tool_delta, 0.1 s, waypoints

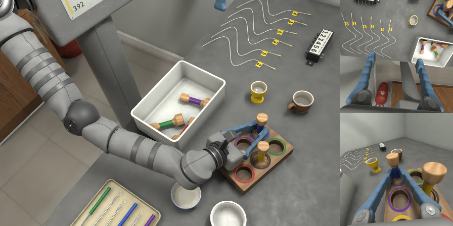R 145 797 459, 77 27 57, 60 0 -80, 16. L 101 552 765, 0 100 0, -62 0 -78, 124. Camera 860, -12 82 56, 99 14 0

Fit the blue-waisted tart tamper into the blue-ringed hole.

R500500500500500502526 L500500500
